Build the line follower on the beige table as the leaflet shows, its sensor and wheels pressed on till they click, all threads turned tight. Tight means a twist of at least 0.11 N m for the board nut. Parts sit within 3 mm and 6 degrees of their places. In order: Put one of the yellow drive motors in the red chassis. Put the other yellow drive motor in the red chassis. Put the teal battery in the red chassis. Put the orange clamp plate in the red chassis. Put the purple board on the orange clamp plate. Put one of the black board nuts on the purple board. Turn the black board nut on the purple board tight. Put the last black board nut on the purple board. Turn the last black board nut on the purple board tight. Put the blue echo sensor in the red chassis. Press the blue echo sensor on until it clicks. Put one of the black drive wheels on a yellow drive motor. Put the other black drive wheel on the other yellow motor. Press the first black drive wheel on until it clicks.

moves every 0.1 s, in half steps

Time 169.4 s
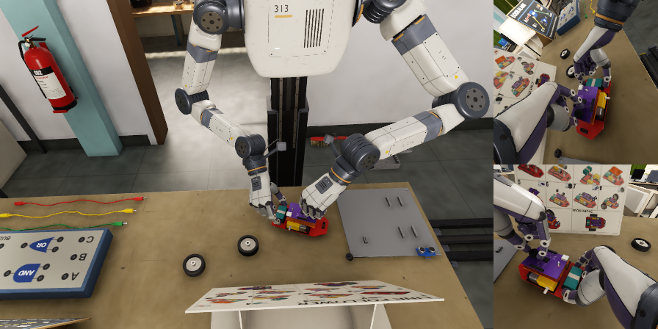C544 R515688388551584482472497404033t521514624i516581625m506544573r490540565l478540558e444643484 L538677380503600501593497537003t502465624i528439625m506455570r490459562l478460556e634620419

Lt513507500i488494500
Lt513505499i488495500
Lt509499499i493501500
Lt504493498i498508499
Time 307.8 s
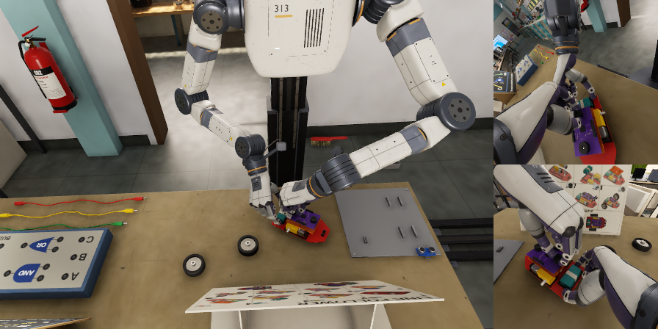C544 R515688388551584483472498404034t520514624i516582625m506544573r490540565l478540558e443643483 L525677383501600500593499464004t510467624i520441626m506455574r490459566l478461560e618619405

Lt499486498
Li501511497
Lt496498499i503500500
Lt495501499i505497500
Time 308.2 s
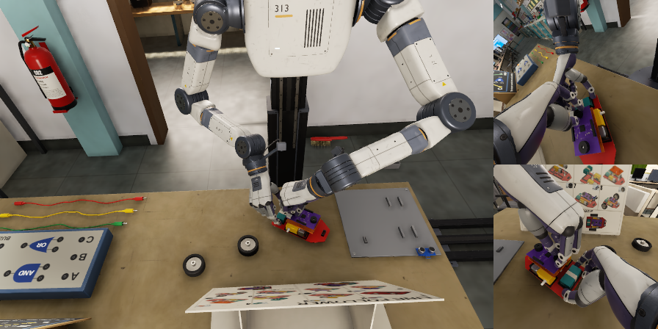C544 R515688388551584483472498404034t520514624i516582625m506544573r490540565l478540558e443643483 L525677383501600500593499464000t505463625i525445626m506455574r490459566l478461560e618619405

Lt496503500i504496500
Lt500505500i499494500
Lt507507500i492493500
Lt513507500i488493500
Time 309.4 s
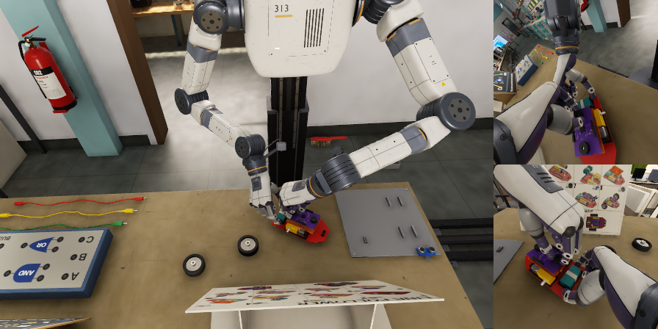C544 R515688388551584483472498404034t520514624i516582625m506544573r490540565l478540558e443643483 L524677383501600500593499464005t515468625i516440626m506455574r490459566l478461560e618619405

Lt497488497i504511497
Lt497488497
Lt497487498i503512497
Lt498487498
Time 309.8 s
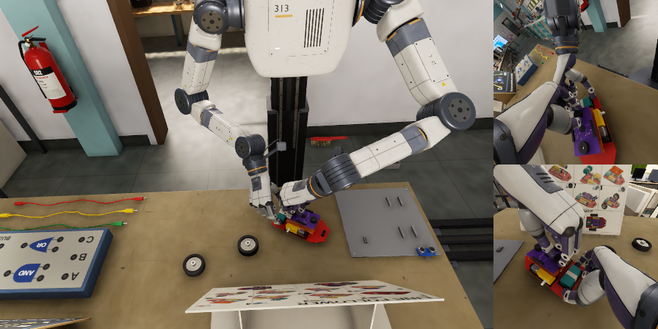C544 R515688388551584483472498404034t520514624i516582625m506544573r490540565l478540558e443643483 L525677383501600500593499464003t510466625i522442626m506455574r490459566l478461560e618619405

Lt499487498i501511497
Lt496497500i503501500
Lt495500499i504498500
Lt495501499i505497500
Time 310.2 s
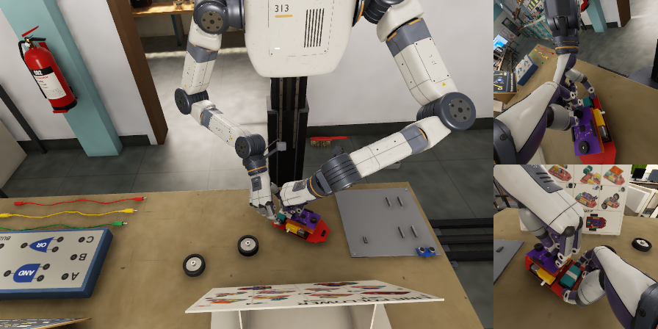C544 R515688388551584483472498404034t520514624i516582625m506544573r490540565l478540558e443643483 L525677383501600500593499464000t504464625i526444626m506455574r490459566l478461560e618619405

Lt498503499i502496499
Lt505506500i496494500
Lt511507500i489493500
Lt514506500i487494500
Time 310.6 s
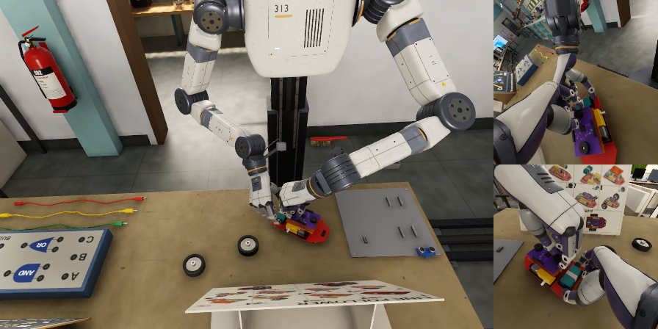C544 R515688388551584483472498404034t520514624i516582625m506544573r490540565l478540558e443643483 L524677383501600500593499464008t507469624i524437626m506455574r490459566l478461560e618619405

Lt510502500i491499500
Lt505495499i497506499
Lt502489498i501512498
Lt501487498i502513498
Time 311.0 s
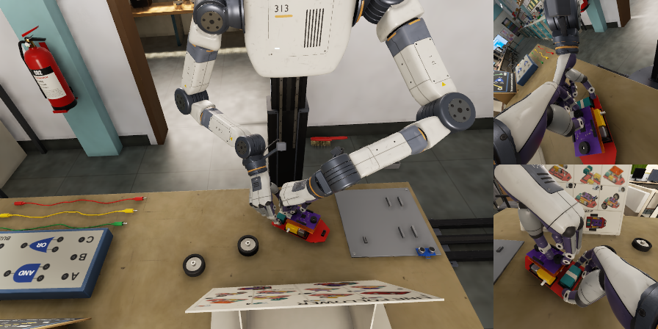C544 R515688388551584483472498404034t520514624i516582625m506544573r490540565l478540558e443643483 L524677383501600500593499464006t516468624i516439625m506455574r490459566l478461560e618619405

Lt498490498
Lt497490497i501510497
Lt496490497i502510496
Lt497489497i504511496
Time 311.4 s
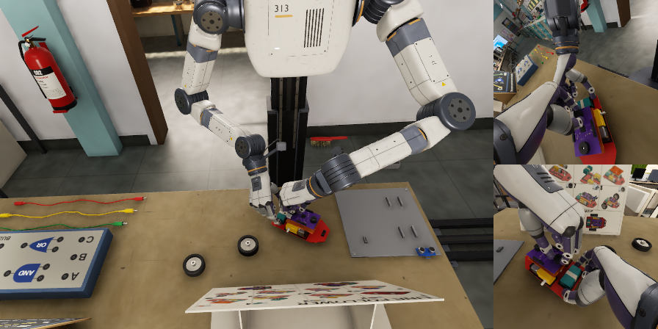C544 R515688388551584483472498404034t520514624i516582625m506544573r490540565l478540558e443643483 L525677383501600500593499464005t514467624i516440626m506455574r490459566l478461560e618619405

Lt497488498
Lt497487498i504511497
Lt498487498i503512497
Lt499487497
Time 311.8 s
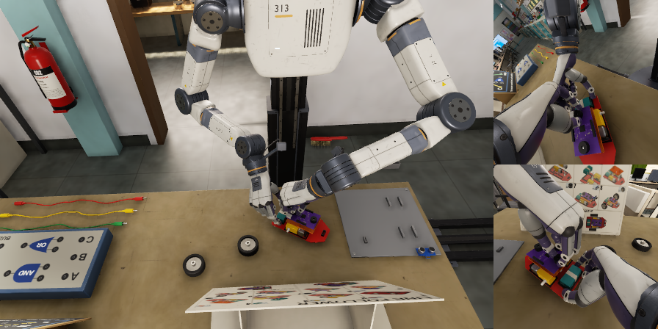C544 R515688388551584483472498404034t520514624i516582625m506544573r490540565l478540558e443643483 L525677383501600500593499464001t508465625i523442626m506455574r490459566l478461560e618619405

Li500511497
Lt496499499i503499500
Lt494501500i504496500
Lt496503500i503495500
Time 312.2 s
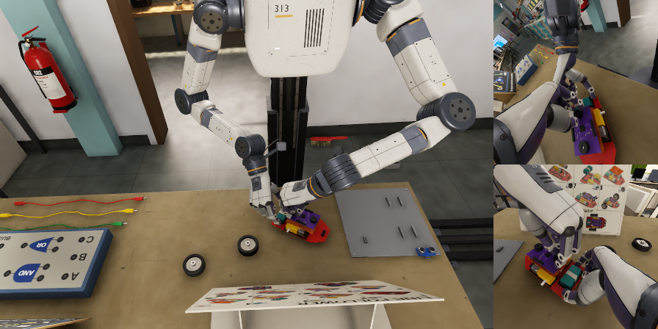C544 R515688388551584483472498404034t520514624i516582625m506544573r490540565l478540558e443643483 L525677383501600500593499464000t503464624i527444625m506455574r490459566l478461560e618619405

Lt501505500i498494500
Lt509507500i492493500
Lt513507500i487494500
Lt512503500i489497500
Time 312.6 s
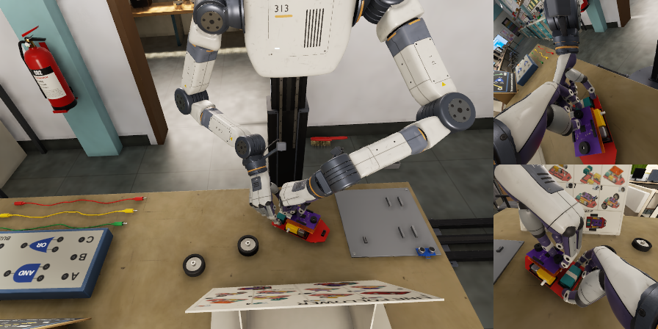C544 R515688388551584483472498404034t520514624i516582625m506544573r490540565l478540558e443643483 L524677383501600500593499464010t509470624i521436626m506455574r490459566l478461560e618619405

Lt507498499i494503500
Lt503491498i499509499
Lt501487498i502513498
Lt498489498i502511497
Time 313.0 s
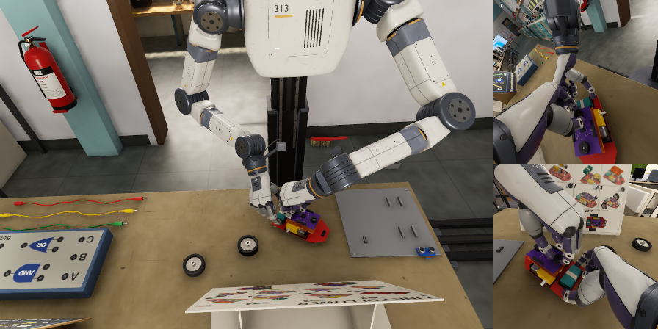C544 R515688388551584483472498404034t520514624i516582625m506544573r490540565l478540558e443643483 L524677383501600500593499464006t516468624i515439626m506455574r490459566l478461560e618619405

hold
Lt497490497i502510497
Lt497489497i503511497
Li504511497
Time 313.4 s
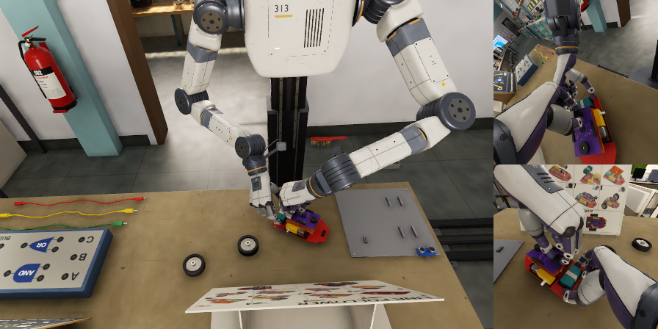C544 R515688388551584483472498404034t520514624i516582625m506544573r490540565l478540558e443643483 L525677383501600500593499464005t513467624i517440626m506455574r490459566l478461560e618619405

Lt497488498i504512497
Lt498487498i504512497
Lt498487498i502512497
Lt500487498i501511497
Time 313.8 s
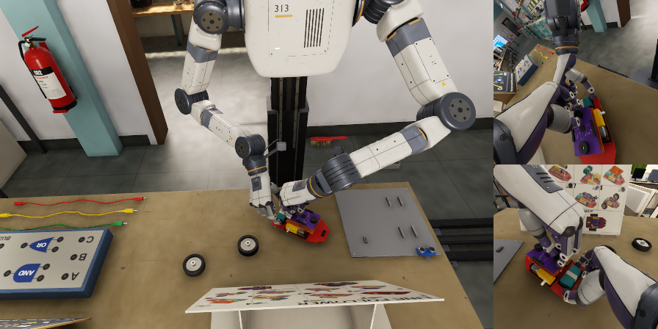C544 R515688388551584483472498404034t520514624i516582625m506544573r490540565l478540558e443643483 L525677383501600500593499464001t507465625i524443626m506455574r490459566l478461560e618619405

Lt496498500i503501500
Lt495500500i504498500
Lt495502500i504496500
Lt499504500i500495500
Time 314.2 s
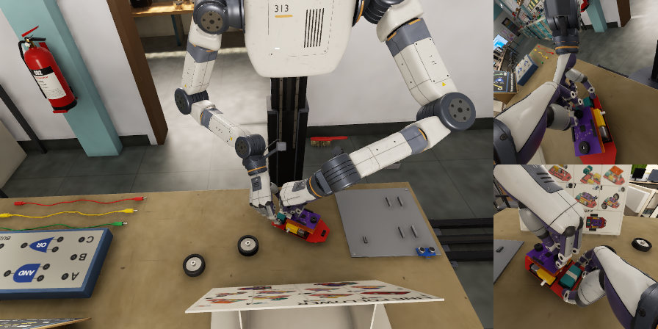C544 R515688388551584483472498404034t520514624i516582625m506544573r490540565l478540558e443643483 L525677383501600500593499464000t501464625i528443626m506455574r490459566l478461560e618619405

Lt506507500i494493500
Lt513507500i489493500
Lt514505499i488495500
Lt509500499i492500500
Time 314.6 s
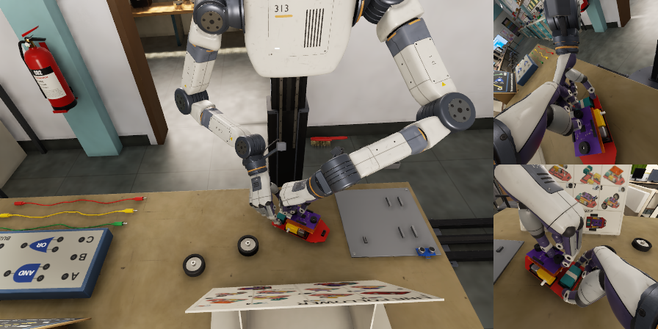C544 R515688388551584483472498404034t520514624i516582625m506544573r490540565l478540558e443643483 L524677383501600500593499464011t512471625i518435626m506455574r490459566l478461560e618619405

Lt504493498i497507499
Lt501488498i501513498
Lt498489498i502513497
Lt498490498
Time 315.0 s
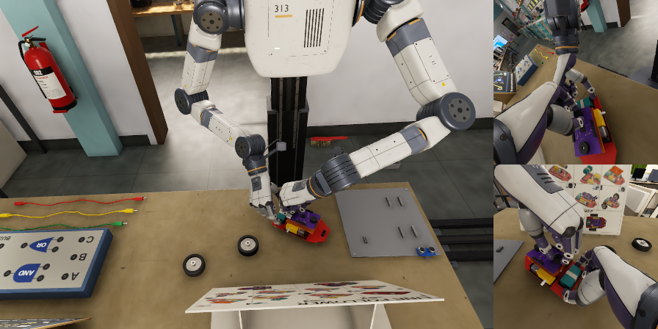C544 R515688388551584483472498404034t520514624i516582625m506544573r490540565l478540558e443643483 L524677383501600500593499464005t515467624i515440626m506455574r490459566l478461560e618619405

Li502510497
Lt497490498i503510497
Lt497489497i504511496
Lt496488497i504511496
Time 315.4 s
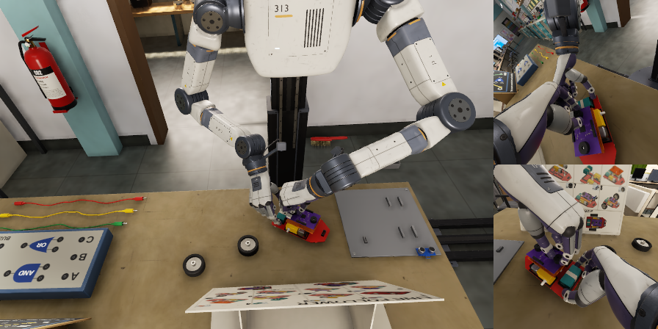C544 R515688388551584483472498404034t520514624i516582625m506544573r490540565l478540558e443643483 L525677383501600500593499464004t512467624i519440626m506455574r490459566l478461560e618619405

Lt497487498i504512497
Lt498487498i503512497
Lt500487498
Lt496497499i503502500
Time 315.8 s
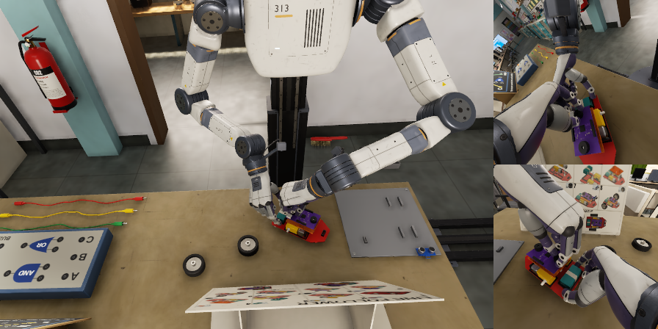C544 R515688388551584483472498404034t520514624i516582625m506544573r490540565l478540558e443643483 L525677383501600500593499464000t506464625i525444626m506455574r490459566l478461560e618619405

Lt496499499i504499500
Lt495501500i505497500
Lt497503500i502496500
Lt503506500i497494500
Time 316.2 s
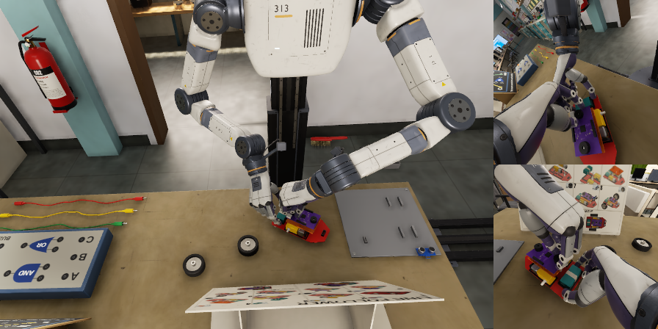C544 R515688388551584483472498404034t520514624i516582625m506544573r490540565l478540558e443643483 L524677383501600500593499464003t501466625i529441626m506455574r490459566l478461560e618619405

Lt510507500i490493500
Lt514506500i487494500
Lt511502500i490498500
Lt506496499i495505499
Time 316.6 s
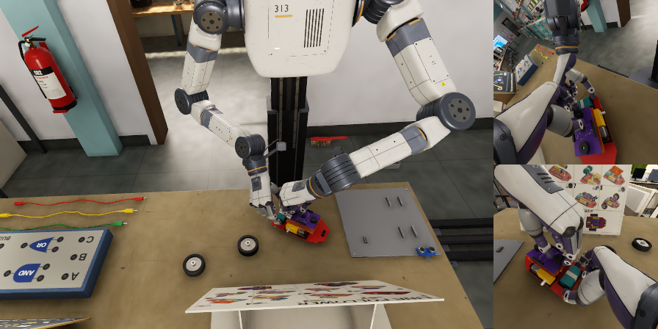C544 R515688388551584483472498404034t520514624i516582625m506544573r490540565l478540558e443643483 L524677383501600500593499464012t515471625i516435626m506455574r490459566l478461560e618619405

Lt502490498i500511498
Lt501487497i502513497
Lt498490498i502511498
hold
Lt497490497i502510497
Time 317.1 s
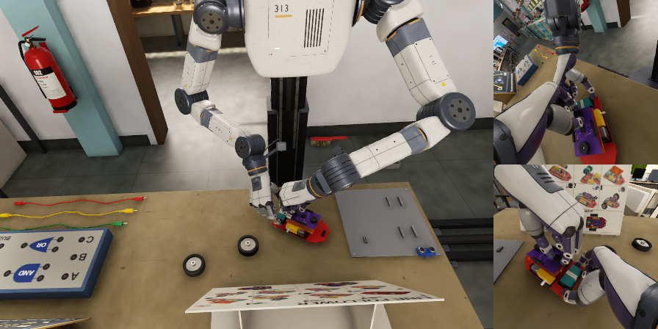C544 R515688388551584483472498404034t520514624i516582625m506544573r490540565l478540558e443643483 L524677383501600500593499464005t515467624i516440626m506455574r490459566l478461560e618619405

Lt497489497i503511496
Lt496488497i504511496
Lt497487498i505511497
Lt498487498i504512497
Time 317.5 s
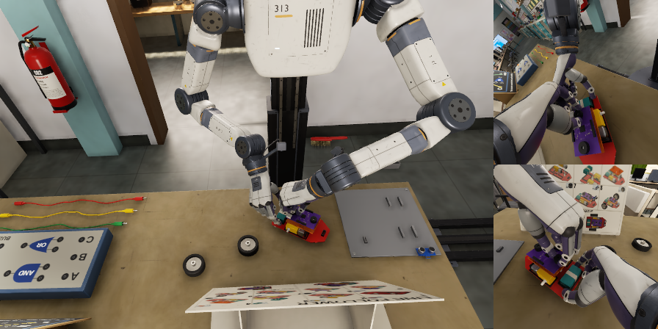C544 R515688388551584483472498404034t520514624i516582625m506544573r490540565l478540558e443643483 L525677383501600500593499464002t509466625i522442626m506455574r490459566l478461560e618619405

Lt499487498
Lt501487498i500511497
Lt496498499i503500500
Lt495501499i505497500
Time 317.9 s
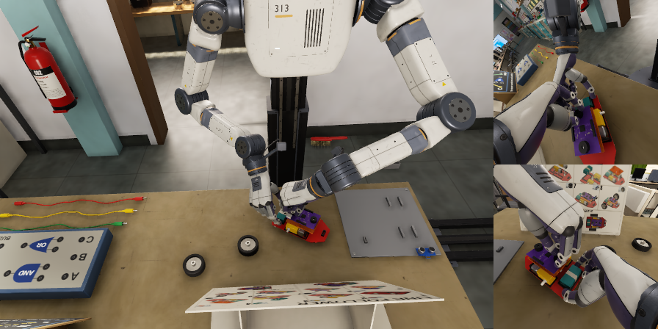C544 R515688388551584483472498404034t520514624i516582625m506544573r490540565l478540558e443643483 L525677383501600500593499464000t504464624i526444626m506455574r490459566l478461560e618619405

Lt496502499i504496500
Lt500505500i499494500
Lt507507500i492493500
Lt513507500i488493500
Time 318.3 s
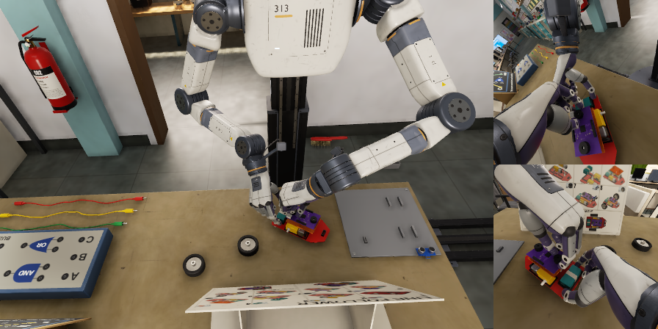C544 R515688388551584483472498404034t520514624i516582625m506544573r490540565l478540558e443643483 L524677383501600500593499464008t506469624i524437626m506455574r490459566l478461560e618619405

Lt513505500i489496500
Lt508499500i493502500
Lt503492499i498508499
Lt501487498i501513498
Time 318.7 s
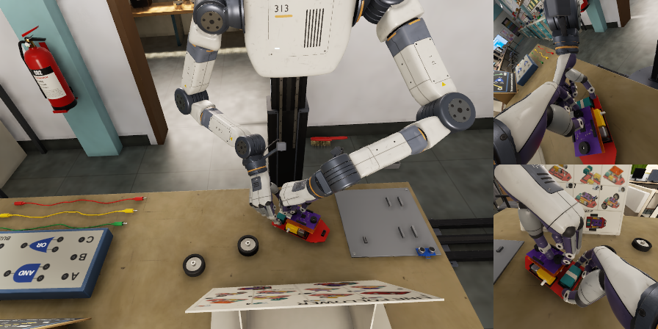C544 R515688388551584483472498404034t520514624i516582625m506544573r490540565l478540558e443643483 L524677383501600500593499464006t516468624i515438625m506455574r490459566l478461560e618619405

Lt498489498i502512498
hold
Lt497490497i502510497
Li503510496
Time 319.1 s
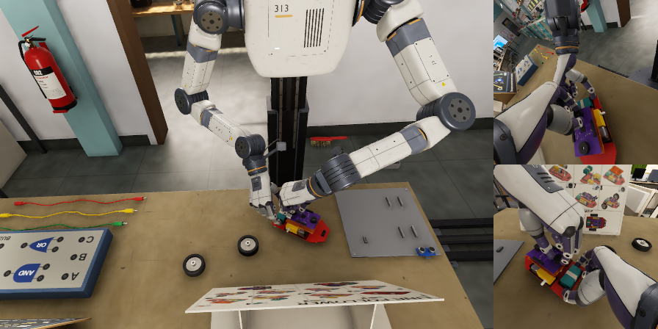C544 R515688388551584483472498404034t520514624i516582625m506544573r490540565l478540558e443643483 L524677383501600500593499464005t514467624i516440626m506455574r490459566l478461560e618619405

Lt497488497i504511496
Lt497488498i505511497
Lt497487498i504512497
Lt498487498
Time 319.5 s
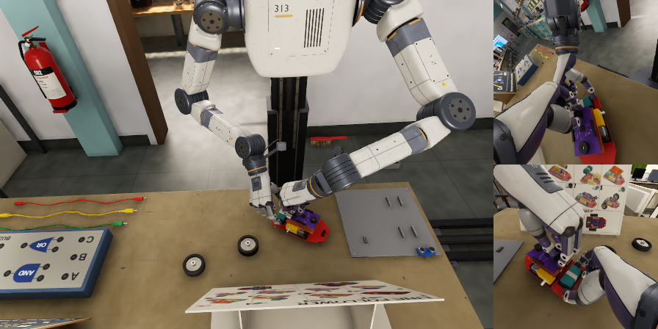C544 R515688388551584483472498404034t520514624i516582625m506544573r490540565l478540558e443643483 L525677383501600500593499464001t508465625i523443626m506455574r490459566l478461560e618619405

Lt500487498i500511497
Lt496498500i502501500
Lt495500499i504498500
Lt495502499i505497500
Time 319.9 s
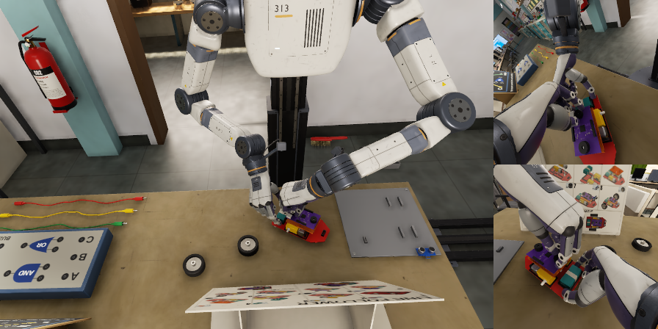C544 R515688388551584483472498404034t520514624i516582625m506544573r490540565l478540558e443643483 L525677383501600500593499464000t502464624i527443626m506455574r490459566l478461560e618619405

Lt499503500i502496500
Lt505506500i496494500
Lt511507500i489493500
Lt514506500i487494500
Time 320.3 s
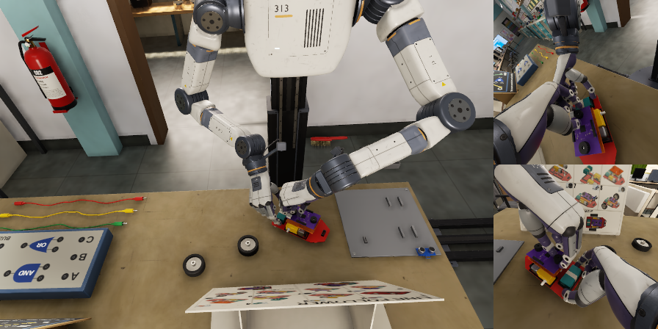C544 R515688388551584483472498404034t520514624i516582625m506544573r490540565l478540558e443643483 L524677383501600500593499464009t509470624i522436626m506455574r490459566l478461560e618619405

Lt510502500i491499500
Lt505495499i496506499
Lt502489498i501512498
Lt501487497i502513497
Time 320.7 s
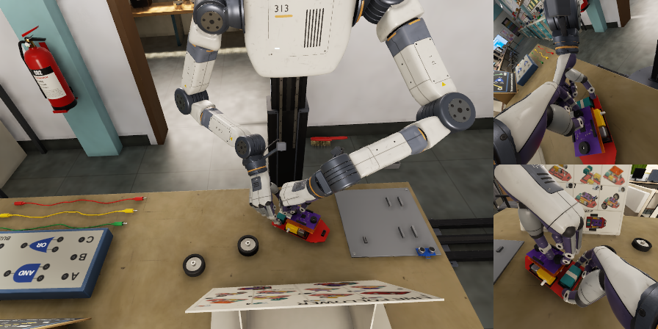C544 R515688388551584483472498404034t520514624i516582625m506544573r490540565l478540558e443643483 L524677383501600500593499464006t516468624i515439625m506455574r490459566l478461560e618619405

Lt498490498
hold
Lt497490497i503510497
Lt497489497i504511497
Lt496488497i504511497
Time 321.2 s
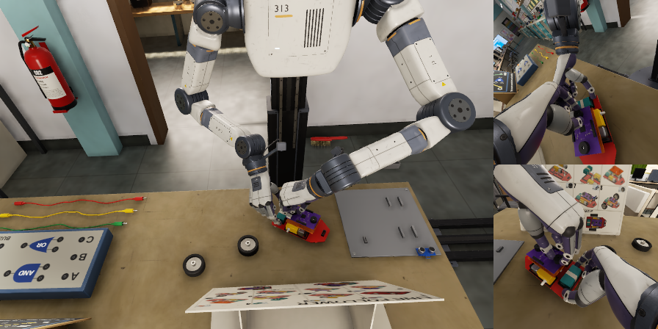C544 R515688388551584483472498404034t520514624i516582625m506544573r490540565l478540558e443643483 L525677383501600500593499464005t513467624i518440626m506455574r490459566l478461560e618619405

Li503512497
Lt498487498i502512497
Lt499487498
Li500511497
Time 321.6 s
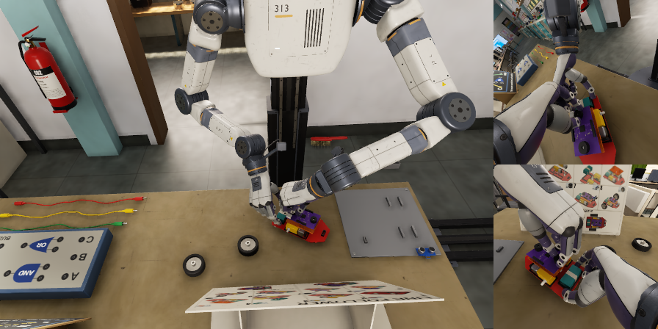C544 R515688388551584483472498404034t520514624i516582625m506544573r490540565l478540558e443643483 L525677383501600500593499464001t508465624i523443626m506455574r490459566l478461560e618619405

Lt495498500i503499500
Lt494501500i505497500
Lt496502500i504495500
Lt502505500i499494500
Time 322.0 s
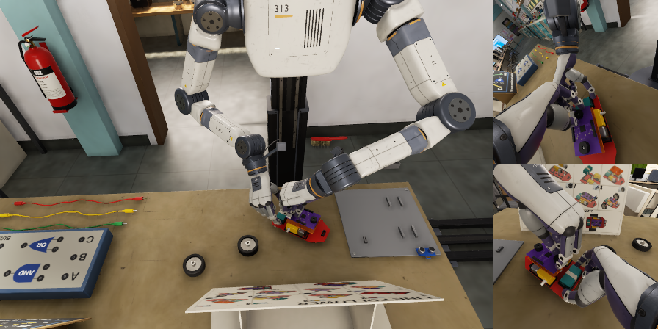C544 R515688388551584483472498404034t520514624i516582625m506544573r490540565l478540558e443643483 L524677383501600500593499464001t501465625i529442626m506455574r490459566l478461560e618619405

Lt509507500i492493500
Lt514507500i487494500
Lt512504499i489497500
Lt507498499i494503500
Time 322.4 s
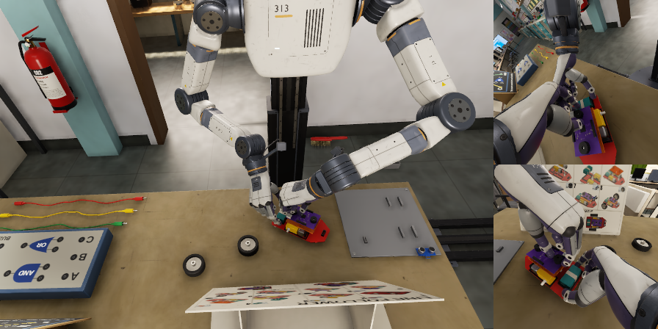C544 R515688388551584483472498404034t520514624i516582625m506544573r490540565l478540558e443643483 L524677383501600500593499464012t514471625i517435626m506455574r490459566l478461560e618619405

Lt503491498i500510498
Lt501487498i502513498
Lt498489498i502511497
hold
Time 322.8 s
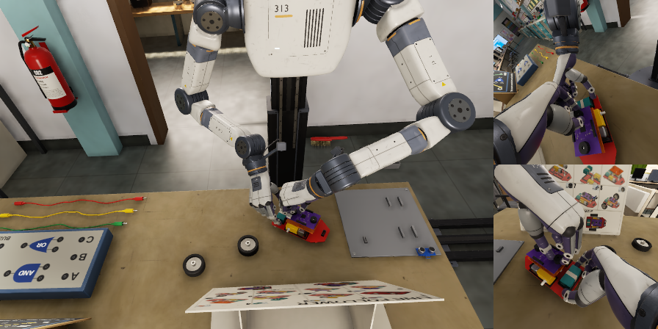C544 R515688388551584483472498404034t520514624i516582625m506544573r490540565l478540558e443643483 L524677383501600500593499464005t516467624i516439626m506455574r490459566l478461560e618619405

Lt497490497i502510497
Lt497489497i503511497
Lt497489497i504511497
Lt497488498i504512497
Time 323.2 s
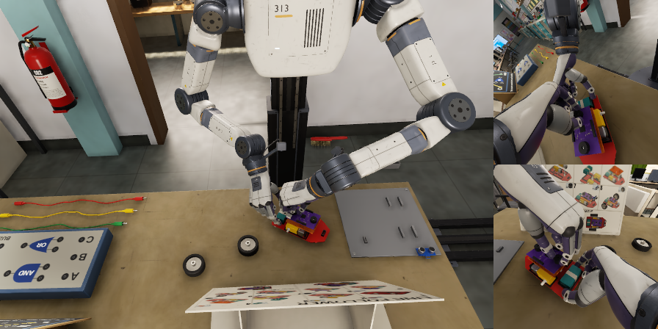C544 R515688388551584483472498404034t520514624i516582625m506544573r490540565l478540558e443643483 L525677383501600500593499464004t512467624i519440626m506455574r490459566l478461560e618619405

Lt498487498
Lt499487498i502511497
Lt500487498i500511497
Lt496498500i503501500
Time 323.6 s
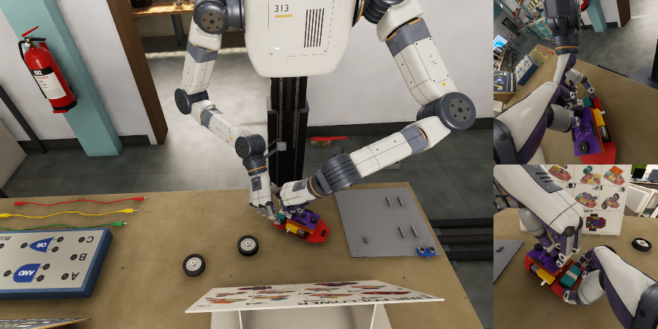C544 R515688388551584483472498404034t520514624i516582625m506544573r490540565l478540558e443643483 L525677383501600500593499464000t506464625i525444626m506455574r490459566l478461560e618619405

Lt494500500i504498500
Lt495502499i505497500
Lt499504499i501495500
Lt506507500i494493500
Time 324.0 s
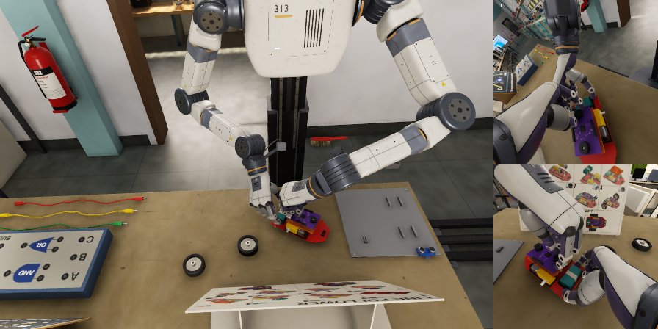C544 R515688388551584483472498404034t520514624i516582625m506544573r490540565l478540558e443643483 L524677383501600500593499464002t501465624i529441626m506455574r490459566l478461560e618619405

Lt512507500i488493500
Lt514505500i488495500
Lt509500499i492500499
Lt505493499i498507499
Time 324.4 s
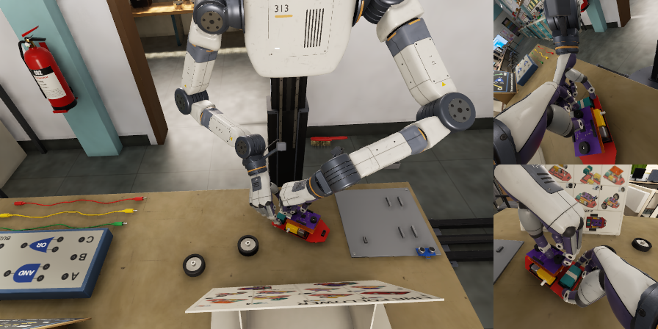C544 R515688388551584483472498404034t520514624i516582625m506544573r490540565l478540558e443643483 L524677383501600500593499464012t515471624i516435626m506455574r490459566l478461560e618619405

Lt502488498i501512498
Lt499489498i502512498
Lt498490498
Lt497490497i502510497
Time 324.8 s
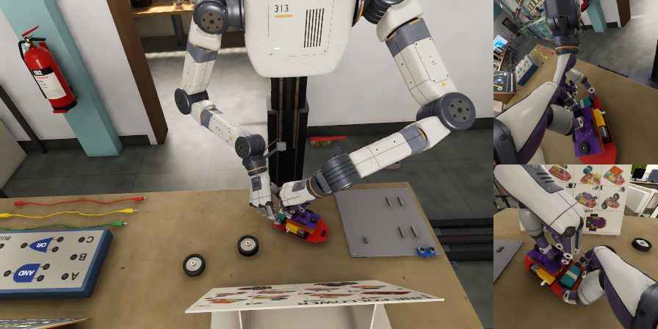C544 R515688388551584483472498404034t520514624i516582625m506544573r490540565l478540558e443643483 L524677383501600500593499464005t515467624i516440626m506455574r490459566l478461560e618619405

hold
Lt497489497i503511496
Lt497488498i504511497
Lt496487498i504512497
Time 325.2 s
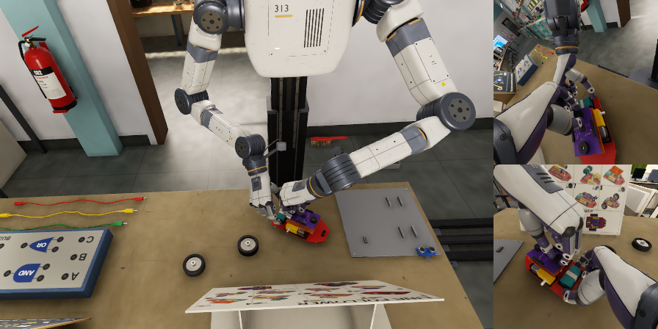C544 R515688388551584483472498404034t520514624i516582625m506544573r490540565l478540558e443643483 L525677383501600500593499464004t512467624i519441626m506455574r490459566l478461560e618619405

Lt498487498i503512497
Lt499487498
Lt496497500i503501500
Lt496499499i504499500
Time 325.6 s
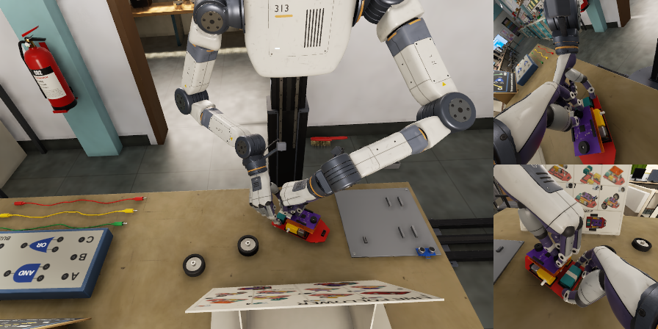C544 R515688388551584483472498404034t520514624i516582625m506544573r490540565l478540558e443643483 L525677383501600500593499464000t505464625i525444626m506455574r490459566l478461560e618619405

Lt495501499i505497500
Lt497503499i502496500
Lt503506500i497494500
Lt510507500i490493500
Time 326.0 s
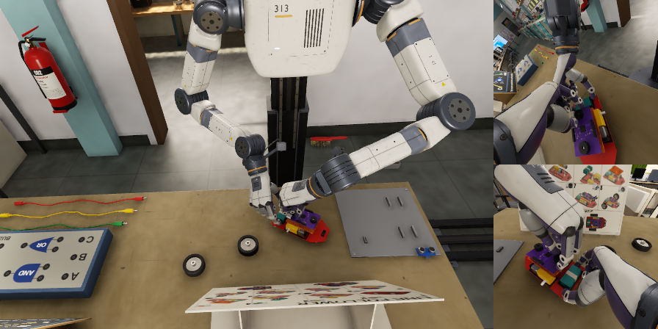C544 R515688388551584483472498404034t520514624i516582625m506544573r490540565l478540558e443643483 L524677383501600500593499464004t502467624i528440626m506455574r490459566l478461560e618619405

Lt514506500i487494500
Lt511502500i490498500
Lt506496499i496504499
Lt502490498i500511498
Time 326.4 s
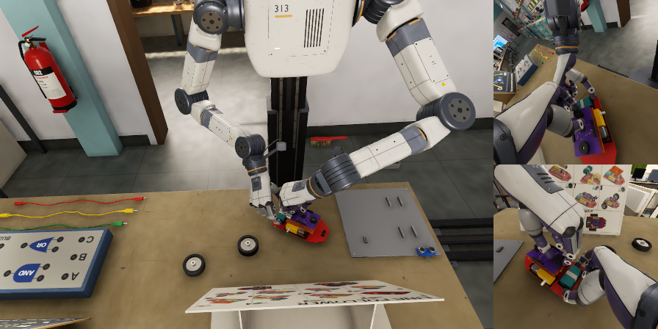C544 R515688388551584483472498404034t520514624i516582625m506544573r490540565l478540558e443643483 L524677383501600500593499464010t516471624i515436626m506455574r490459566l478461560e618619405

Lt501487498i502513498
Lt498490498
Li502510497
Lt497490497
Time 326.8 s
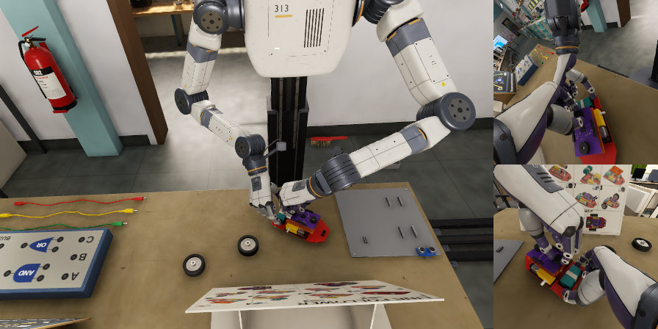C544 R515688388551584483472498404034t520514624i516582625m506544573r490540565l478540558e443643483 L524677383501600500593499464005t515467624i516440626m506455574r490459566l478461560e618619405

Lt497489497i503511496
Lt497488497i504511497
Lt497487498i505511497
Lt498487498i504512497
